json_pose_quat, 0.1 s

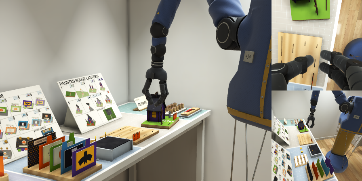R 232 -665 159, 4 -8 -100, -64 76 -8, 13, tips 0 -18 177, 15 17 179, -15 17 179. Base. Camera 1143 1126 551, -41 -90 -17, -91 41 0
{"arm": {"position": [0.232, -0.665, 0.159], "rotation": [0.004, -0.341, 0.939, -0.043], "gripper": 0.013, "thumb": [0.000, -0.018, 0.177], "index": [0.015, 0.017, 0.179], "middle": [-0.015, 0.017, 0.179]}, "base": [0.000, 0.000, 0.000]}

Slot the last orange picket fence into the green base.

{"arm": {"position": [0.283, -0.632, 0.151], "rotation": [0.006, -0.333, 0.943, -0.021]}, "base": [0.000, 0.000, 0.001]}
